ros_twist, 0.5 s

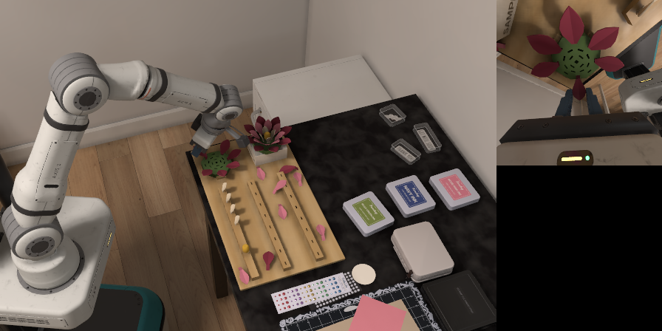R 394 321 56, -38 15 -91, -35 -94 -1, 26. Base. Camera 642 -741 1258, -7 64 -76, 100 9 -2

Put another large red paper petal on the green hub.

twist: {linear: {x: 0.000, y: 0.000, z: -0.017}, angular: {x: 0.00, y: -0.02, z: 0.00}}
gripper: {position: 0.023}
cmd_vel: {linear: {x: 0.000, y: 0.000}, angular: {z: 0.000}}
